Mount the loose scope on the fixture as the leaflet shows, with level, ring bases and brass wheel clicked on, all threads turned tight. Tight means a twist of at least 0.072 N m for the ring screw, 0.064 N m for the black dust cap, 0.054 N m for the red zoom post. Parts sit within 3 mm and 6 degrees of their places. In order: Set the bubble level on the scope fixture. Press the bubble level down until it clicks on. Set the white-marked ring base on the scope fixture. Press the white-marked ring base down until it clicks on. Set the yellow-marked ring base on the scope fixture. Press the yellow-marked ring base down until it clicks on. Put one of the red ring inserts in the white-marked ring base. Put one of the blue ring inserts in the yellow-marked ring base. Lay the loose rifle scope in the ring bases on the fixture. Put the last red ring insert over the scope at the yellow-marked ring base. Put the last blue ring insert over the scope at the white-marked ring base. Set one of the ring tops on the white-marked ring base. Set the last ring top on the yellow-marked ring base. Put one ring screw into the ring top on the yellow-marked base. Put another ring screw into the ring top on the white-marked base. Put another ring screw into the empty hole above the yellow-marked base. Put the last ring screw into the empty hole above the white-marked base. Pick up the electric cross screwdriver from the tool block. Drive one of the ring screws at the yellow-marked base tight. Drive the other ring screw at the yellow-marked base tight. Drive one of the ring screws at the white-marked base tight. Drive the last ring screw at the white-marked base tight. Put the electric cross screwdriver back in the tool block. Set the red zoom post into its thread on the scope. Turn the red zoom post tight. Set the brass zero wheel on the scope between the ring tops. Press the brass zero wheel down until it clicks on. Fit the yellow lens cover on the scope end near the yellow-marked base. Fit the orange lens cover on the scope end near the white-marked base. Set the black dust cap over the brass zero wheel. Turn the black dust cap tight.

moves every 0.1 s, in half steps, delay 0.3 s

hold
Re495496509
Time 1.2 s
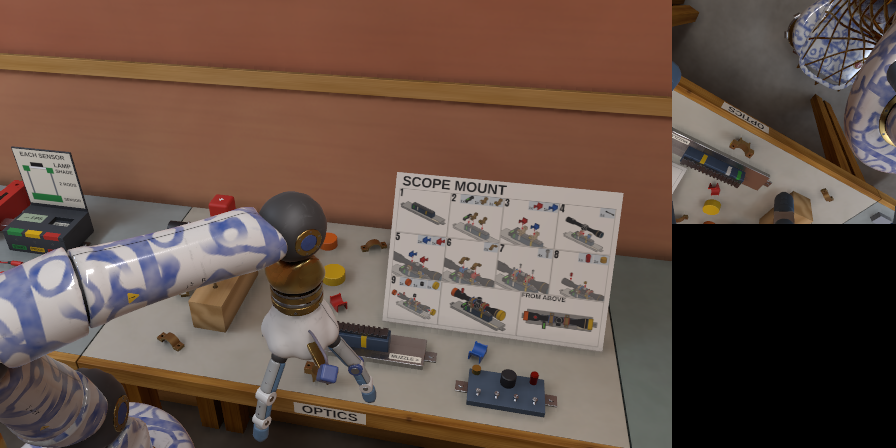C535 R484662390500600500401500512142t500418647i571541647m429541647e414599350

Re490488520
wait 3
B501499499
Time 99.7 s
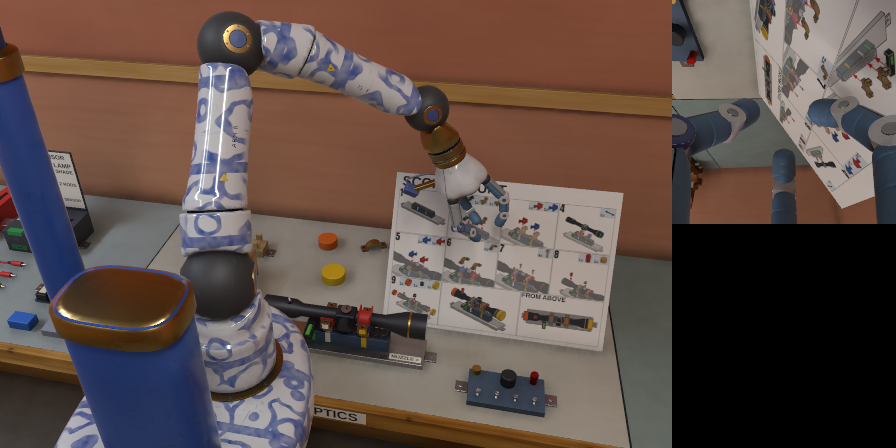C535 R560669489545589496560474576039t500472647i524514647m476514647e459580479

R489422545500500507500
R480438579499500509500
R474464608500502512500
R472486623501502514500e512542554
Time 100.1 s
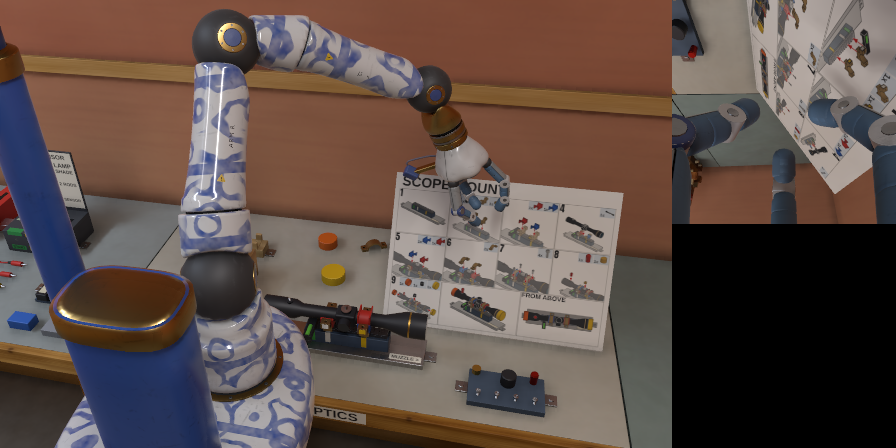C535 R559660492543590497560475576039t500472647i524514647m476514647e457579477

R470498627502500515500e519548556
R470502627504500516500e530550554
R470506627503500518500
R473524622503500518500
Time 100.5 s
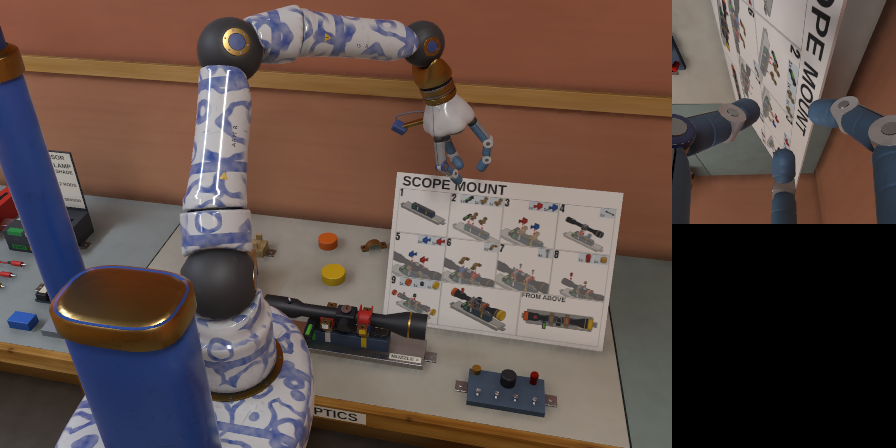C535 R554653514535594496563480575039t500472647i524514647m476514647e457584484

R477548608503500518500
R484584572504500516500
R493614538504500516500
R498628515506500518500e525548525
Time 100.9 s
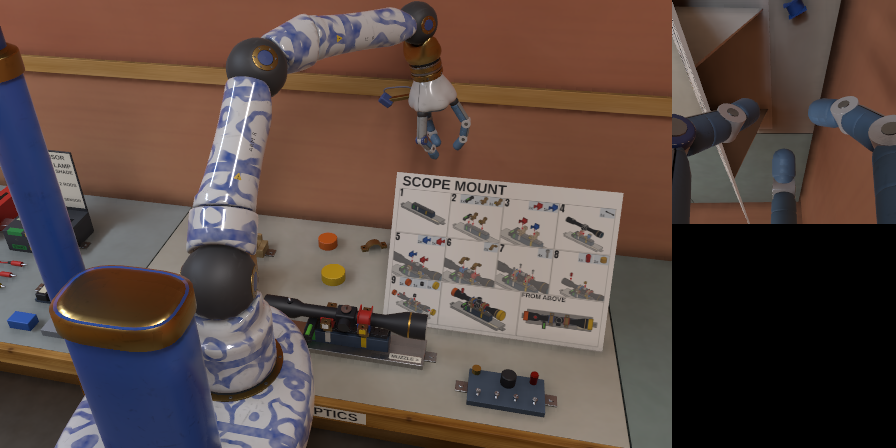C535 R547656540523597496566487574040t500472647i524514647m476514647e465595495

R501632505504502516500
R502632501503502514500
R503628499503500514500
R503620499503500511500
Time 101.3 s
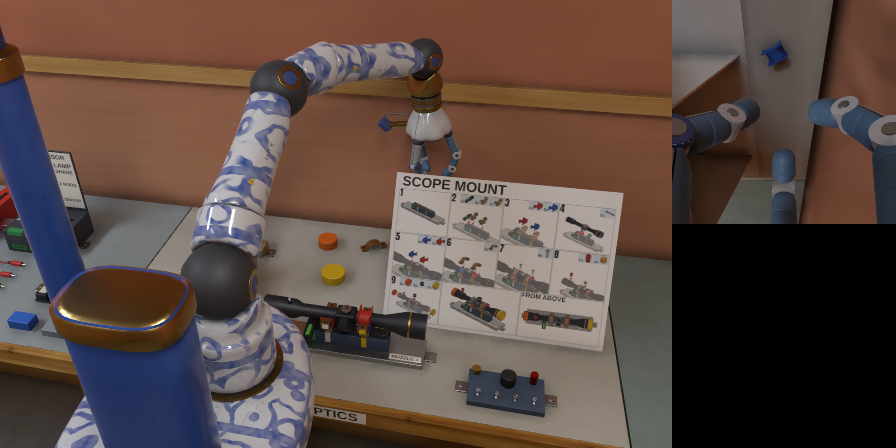C535 R546680548511599498567494574040t500472647i524514647m476514647e472607501

R500610500504500509500
R500582500e516542512
R501550498501500503500
R500520500
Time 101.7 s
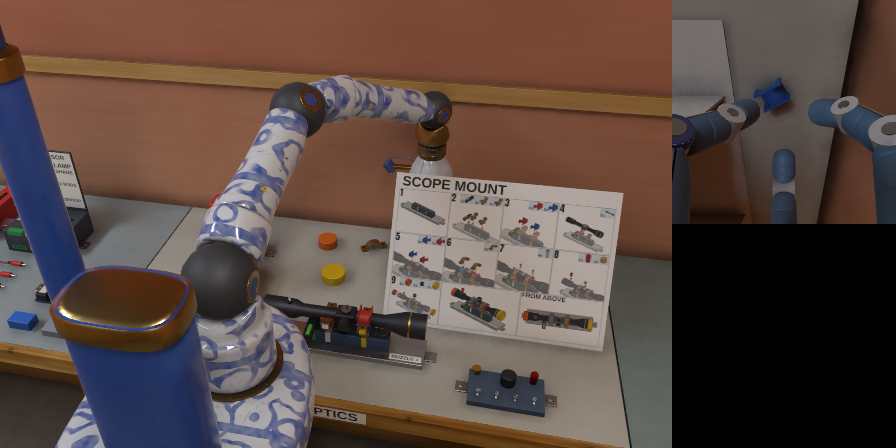C535 R546706548502600499568499573040t500472647i524514647m476514647e479618505

R500506500
hold
hold
R503506502502502501500
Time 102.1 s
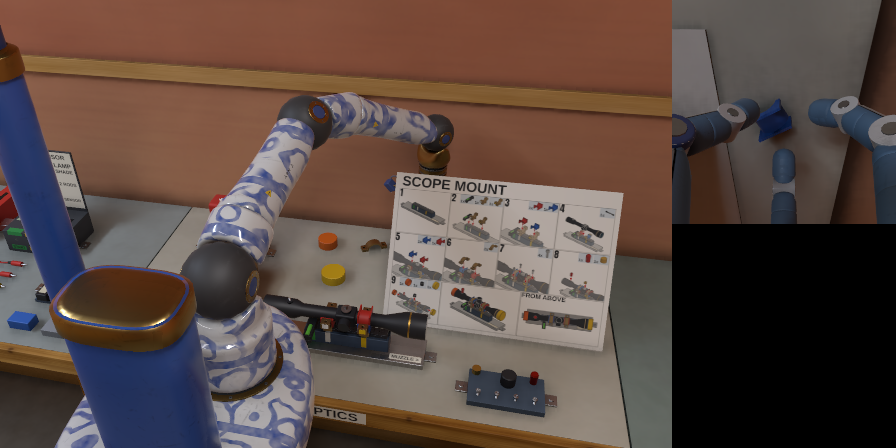C535 R546716548500600500568500573040t500472647i524514647m476514647e482625506

R509516505
R510528506500502500500
R509536505501502498500
R505532503
R502524501
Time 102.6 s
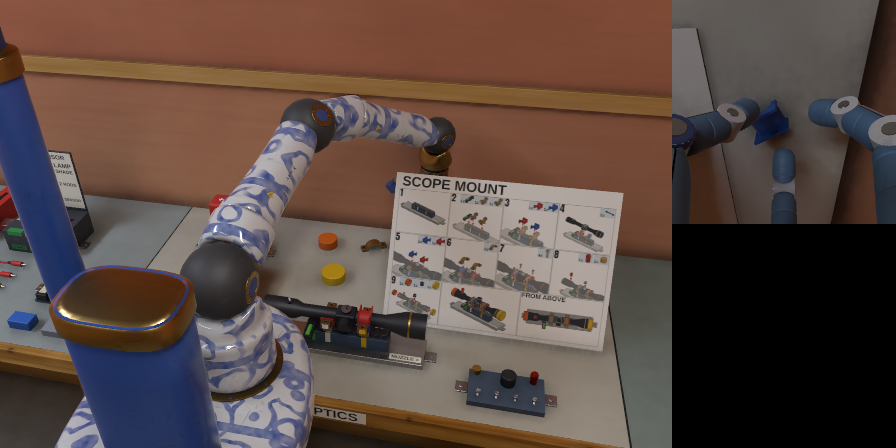C535 R546717548500600500569500573040t500472647i524514647m476514647e483626506

R500512500
hold
hold
hold
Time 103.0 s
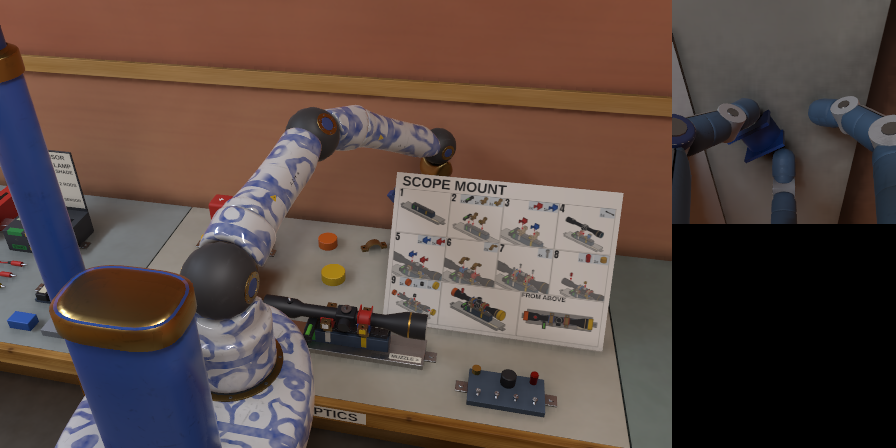C535 R548724549500600500569500572040t500472647i524514647m476514647e485631507

Rt500504500i497498500m503498500
Rt500510500i492495500m508496500
Rt500505499i497498499m504498499
Rt500506498i493496498m507496498
Rt500505498i494496497m506496497
hold
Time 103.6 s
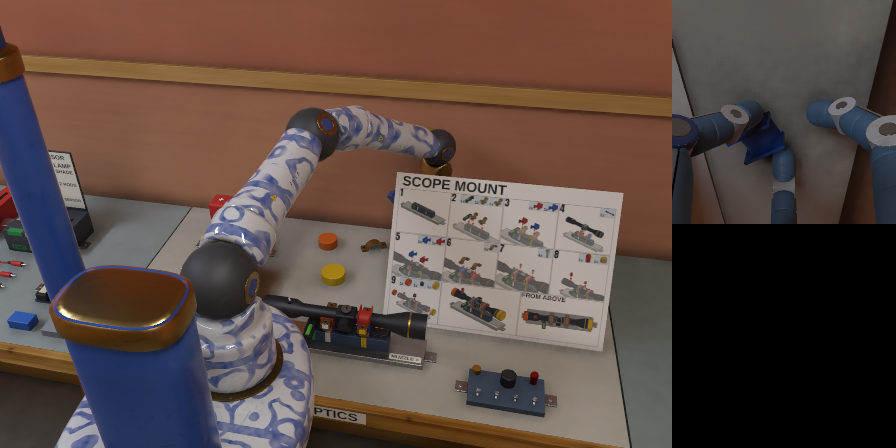C535 R548724549500600501569499572033t500476647i521513647m478513647e485631507

hold
Rm503495499
hold
hold
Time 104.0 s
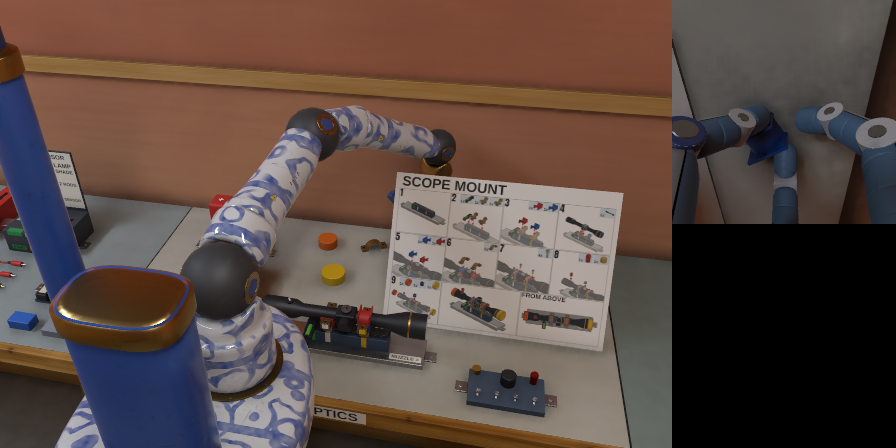C535 R548724549500600501569499572022t500480646i514508645m482512646e485631507

hold
hold
hold
hold
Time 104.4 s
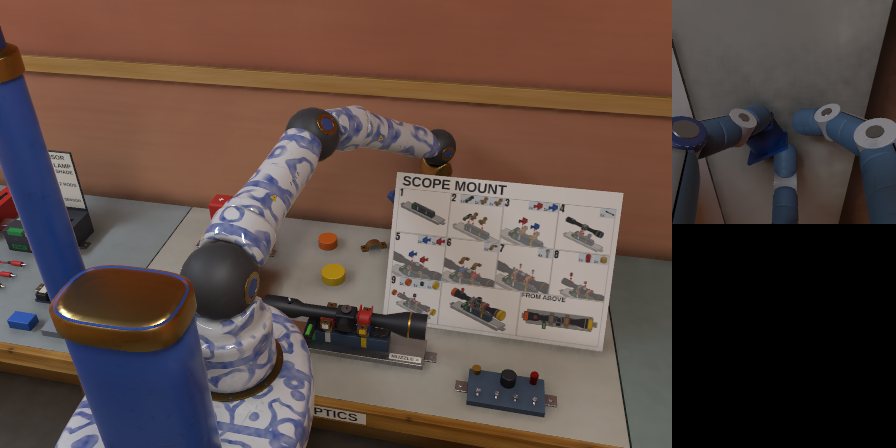C535 R548724549500600501569499572021t500480646i513508644m482512647e485631507

R500484500
R499462497
R497428493500502500500
R497400489m504494497e481444489
R498380485e481438486
R498370485499502502500
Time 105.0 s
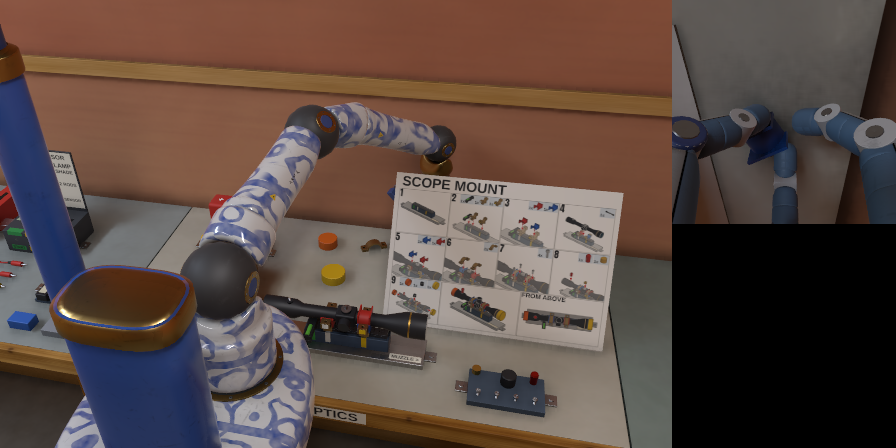C535 R548721549500600501569499572021t500480646i513508644m482512647e484629507

R497366486499504502500
R498366485497506501500
R496368484498506499500
R495370481500508500500e494456475
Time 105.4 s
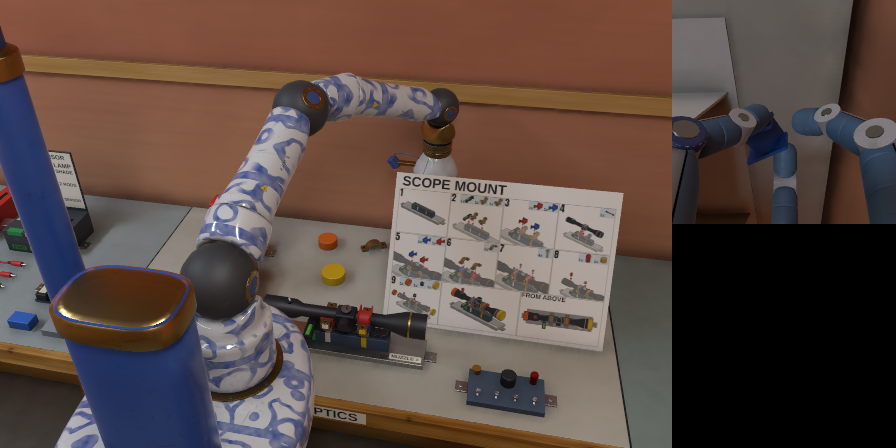C535 R547701547500600501570499571021t500480647i513508644m482511646e480615503

R485374475499510502500m503494498
R468386464497510501500
R439416446498512499500
R413450431500514500500
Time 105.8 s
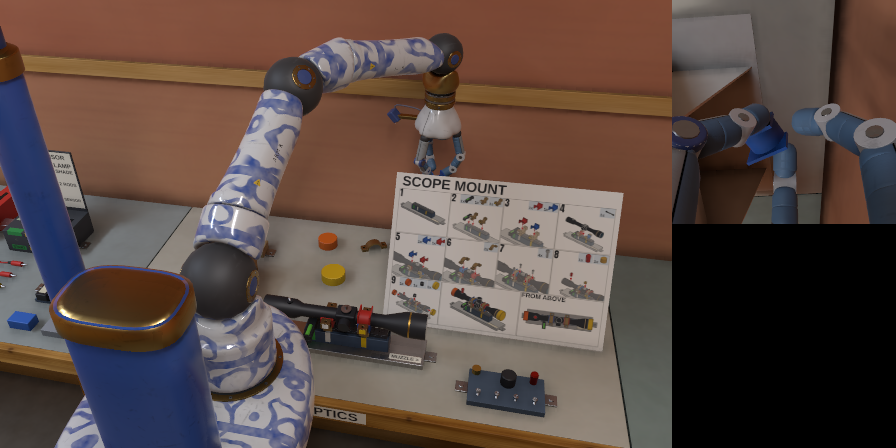C535 R546672544501600501573499568021t500480647i513508644m482511646e478604497

R400478422499516502500e395422438
R396494418497516501500e399432427
R395502419497518501500e410438413
R398510421497520501500
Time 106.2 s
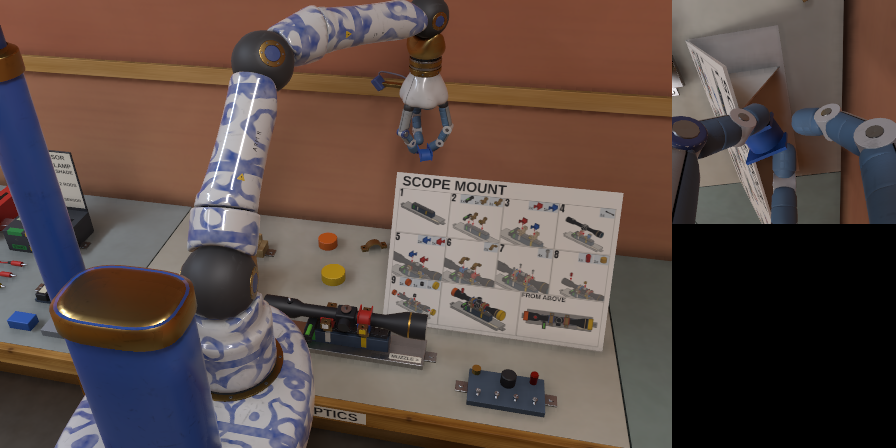C535 R535651532501600502579498561021t500480647i513508644m482511646e465589488

R413534431496522502500
R434562448496522502500
R460580469497520501500
R481588486499520502500
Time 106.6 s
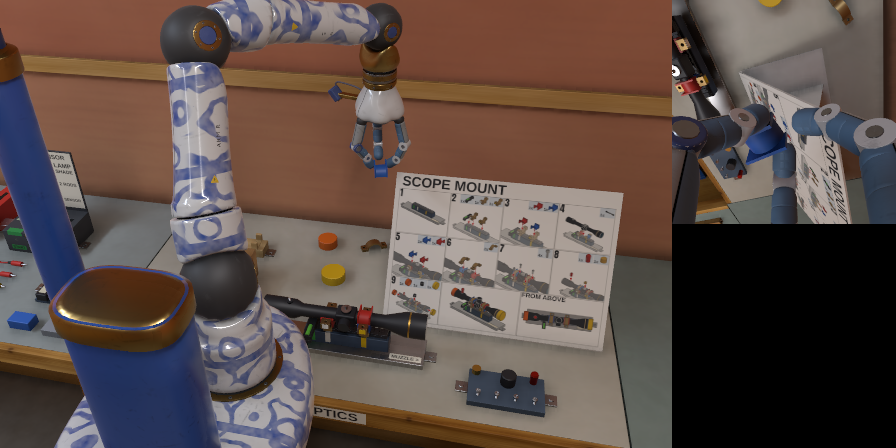C535 R515650518501600502586498552021t500480647i513508644m482511646e446574469

R493592493499520502500e491522549
R498592496500520500500e494528555
R499592497500520500500
R499590497500518500500
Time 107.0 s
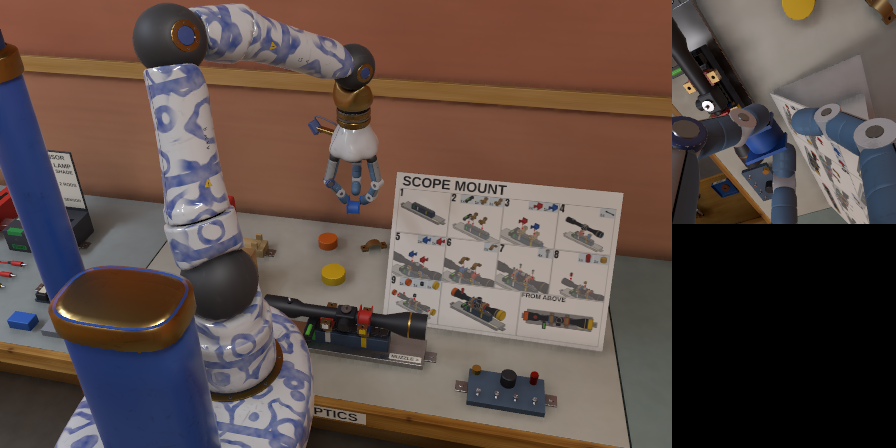C535 R503667508500600501593500536021t500480647i513508644m482511646e441573464

R499590497500518500500
R499588497501518498500
R499590497503518499500
R498590496502518501500e520542552
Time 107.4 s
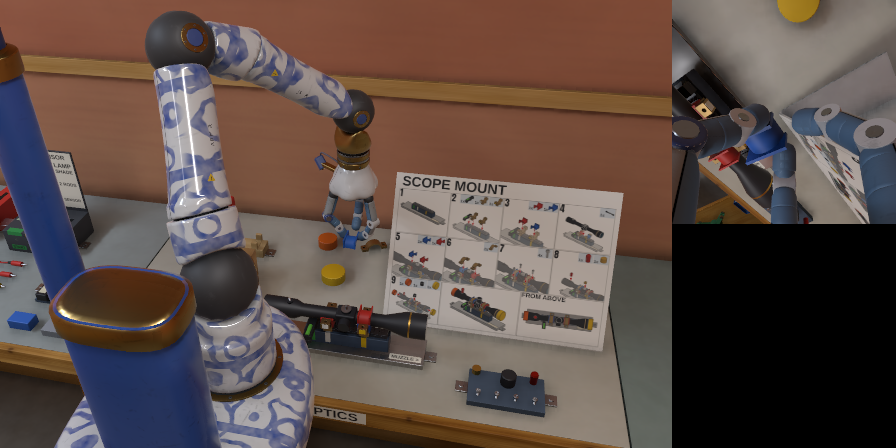C535 R503684507500600500597500524021t500480647i513508644m482511646e442579476

R499590497502516501500e522546553
R498584499500514500500m502495498
R499568497500510500500
R499546497
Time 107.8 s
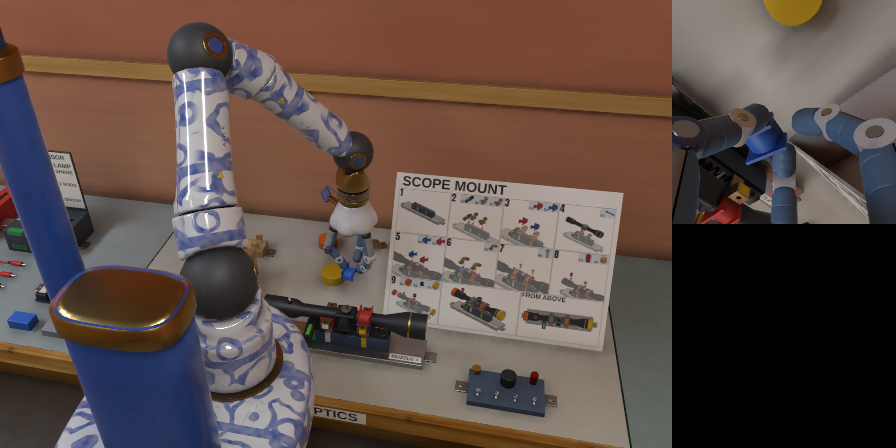C535 R502706506500600500600500509021t500480647i513508644m482511646e446588488

R498522499503502499500
R500506500
hold
hold
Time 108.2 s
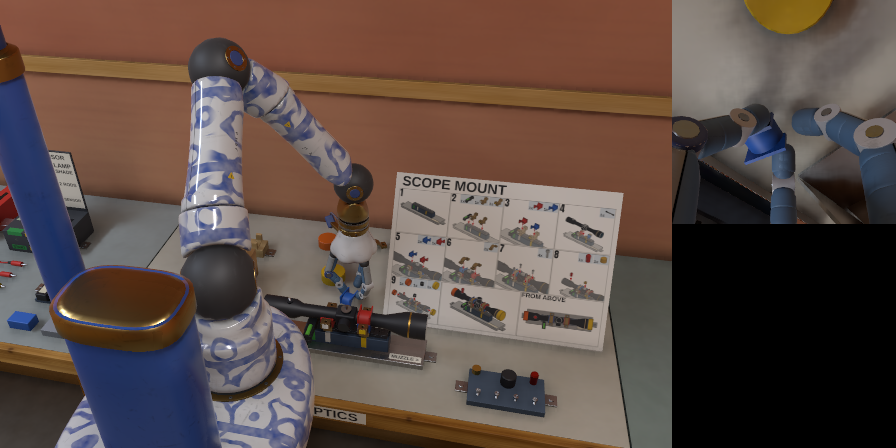C535 R502719505500600499600500502022t500480647i513508644m481511646e450596496

R500504500500496500500
R500512500499492502500
R500516500499492502500
R500514500499492502500
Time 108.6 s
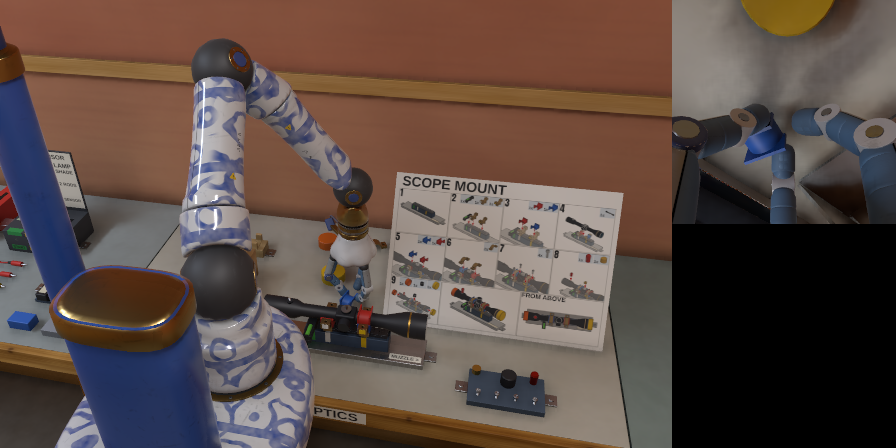C535 R502721505500600500600500502022t500480647i513508644m481511646e451596496

hold
R500502500
hold
hold
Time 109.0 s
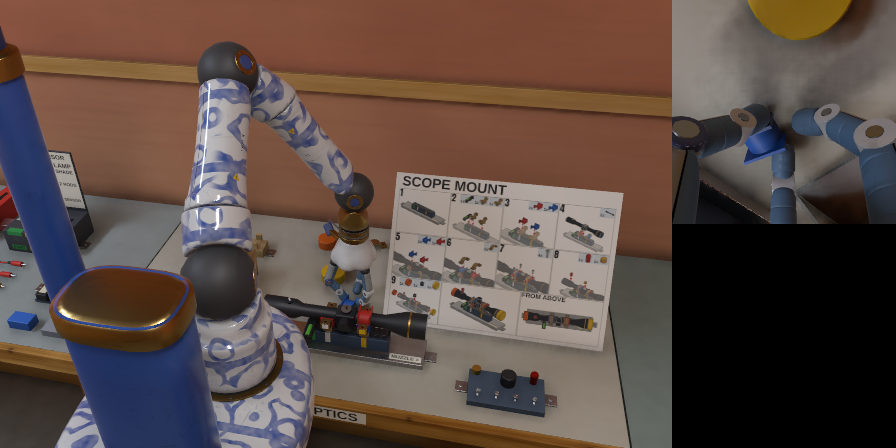C535 R502724505499600499600501508022t500480647i513508644m481511646e453597497

R500502500m504496498
R500504500
hold
hold
Rt500503499m503497499
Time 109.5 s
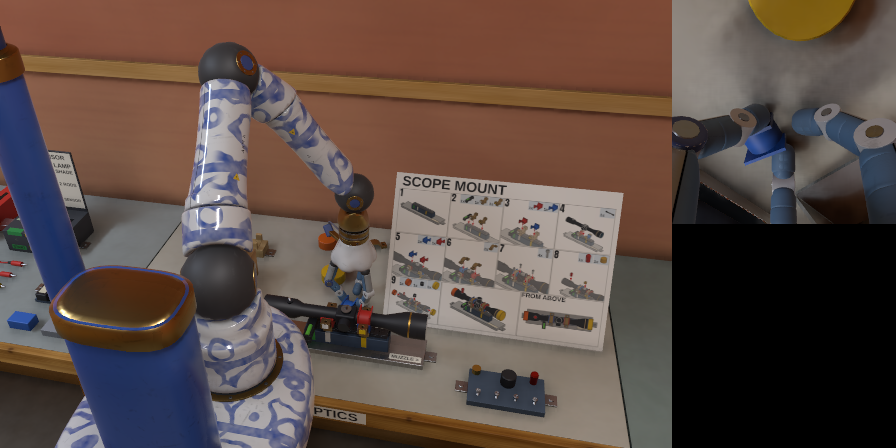C535 R502725505499600499600501508022t500480647i513508644m481511646e453598498

Rt500501500m501499500
Rt500499500m499500500
Rt500498500i501501500m499500500
Rt500498500i502501500m498501500
Rt500497500i503502500m498501500
Rt500496500i504502501m496502500
Rt500496500i506503501
Ri506503502m499501500
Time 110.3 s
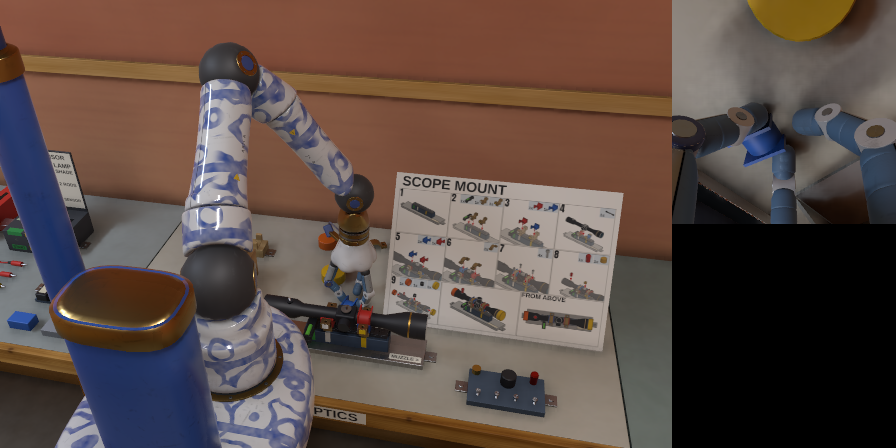C535 R502725505499600499600501508025t500478647i514508644m480512646e453598498

Ri505503502
Ri504502501
hold
R502500501
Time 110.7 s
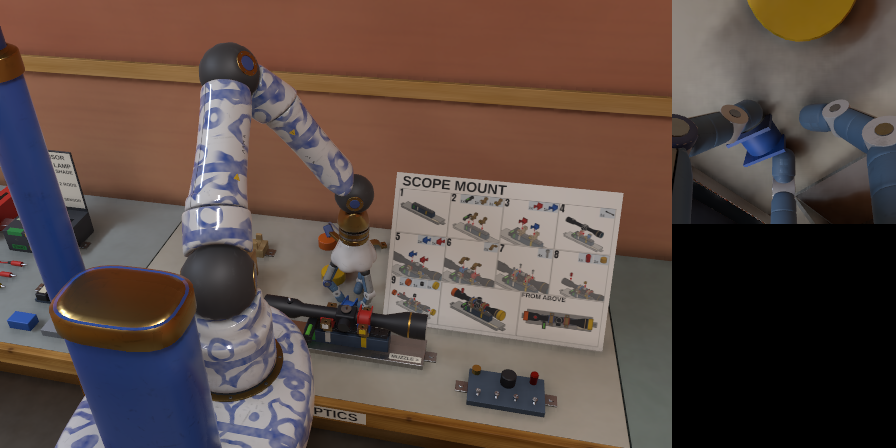C535 R502725505499600499600501508034t500474647i519511645m476513646e453598498

hold
R501500503
hold
hold
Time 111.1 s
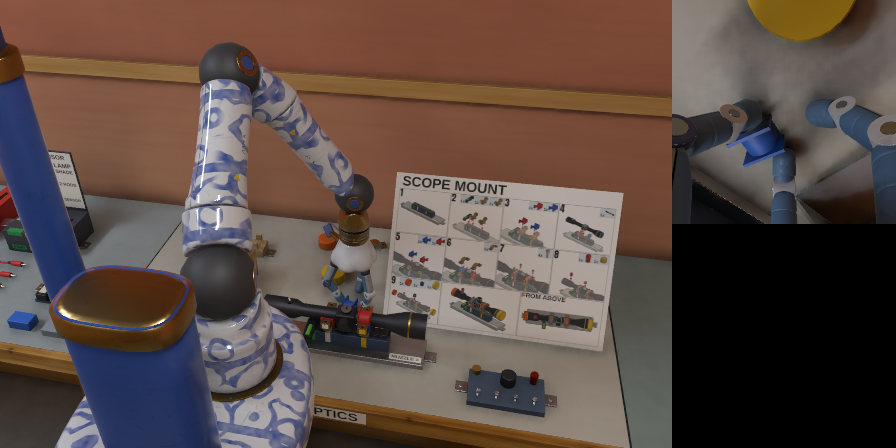C535 R502725505499600499600501508037t500473647i523513646m477514646e453598498

hold
R500484500t500495500i504503501m496502501
R500470500
R501470498498500499500i503502500m497502500
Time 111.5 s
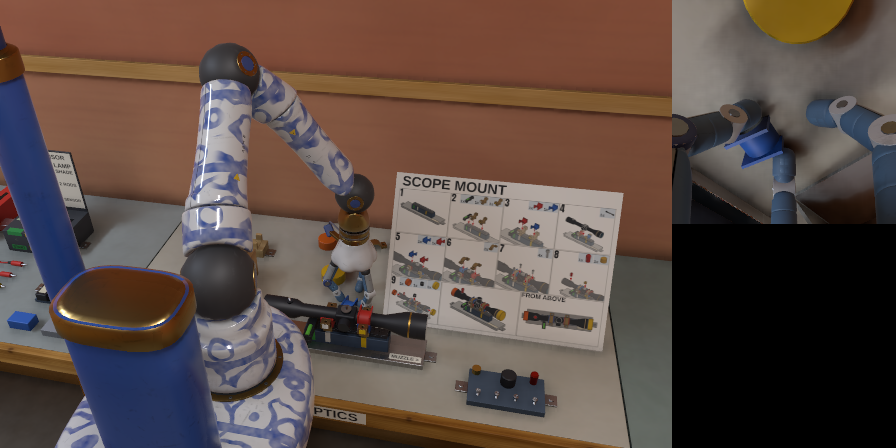C535 R502725506499600499600501508037t500473647i523513646m477514646e453598498

R500470500t500499500
R502450501
R500422500e471462463
R501400498e462454451
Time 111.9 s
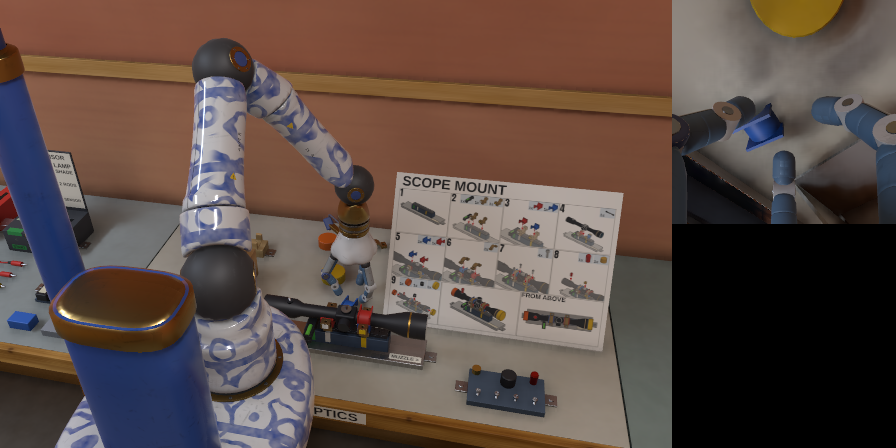C535 R502720506499600499600501508045t500469647i526515647m474515647e451596496

R500392500e463454445
R500414500
R500444500
R500474500
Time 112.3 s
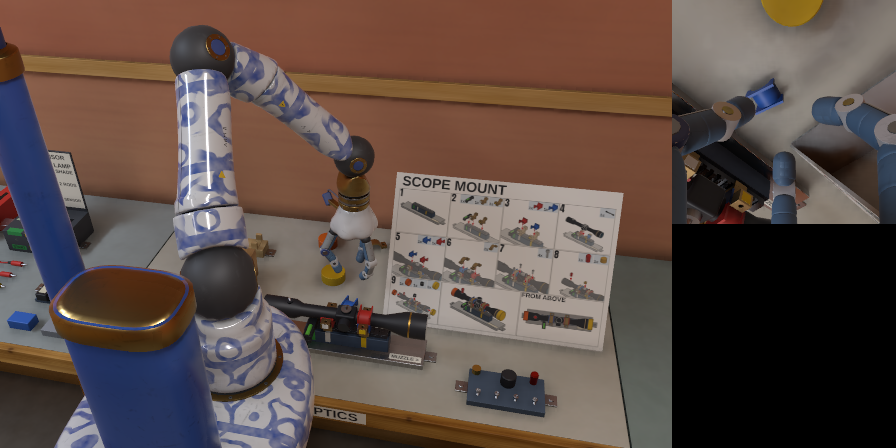C535 R502703506499600499600501508045t500469647i527515646m474516646e446588488

hold
R500498500
hold
B499500500
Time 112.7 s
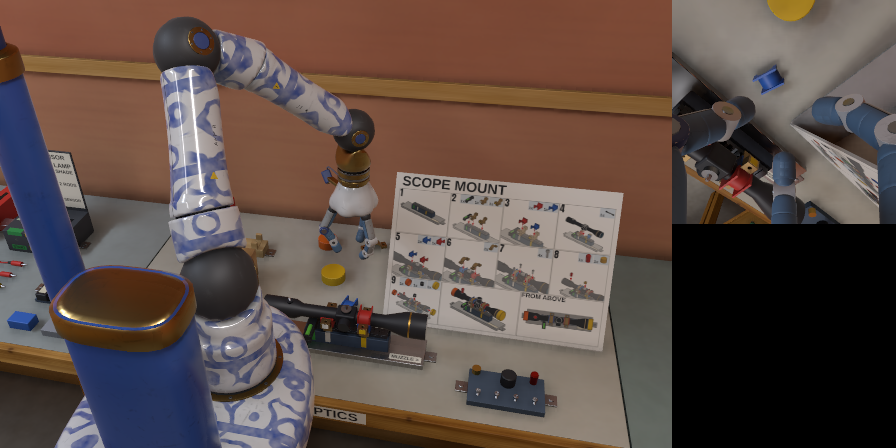C535 R502692506499600499600501508045t500469647i527515646m474516646e442582481

B493503500
B483508500
B471512500
B462516500
B458517499
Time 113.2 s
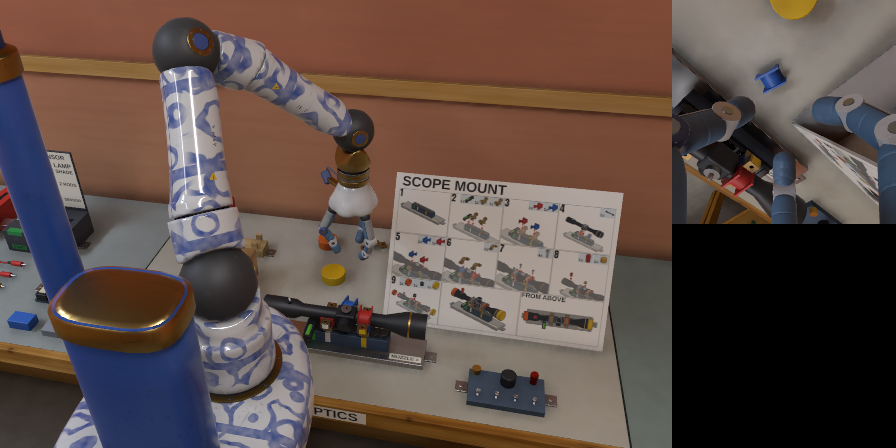C535 R502693505499600499600501508045t500469647i527515646m474516646e441582480

B459518499
B463516500
B472512500
B483506500
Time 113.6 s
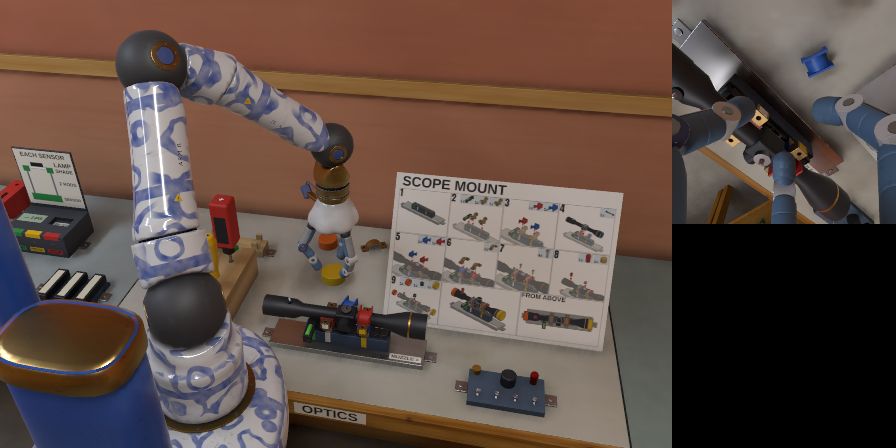C535 R493692492499600499600501507045t500469647i527515646m474516646e432582467

hold
hold
hold
hold
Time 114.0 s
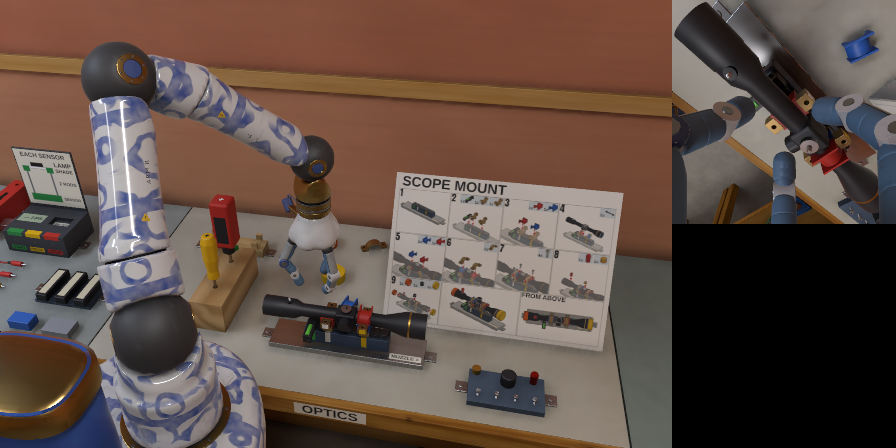C535 R485692481499600499600501507045t500469647i527515646m474516646e425582456

hold
hold
R505508508497498498500
R508518517493492496500
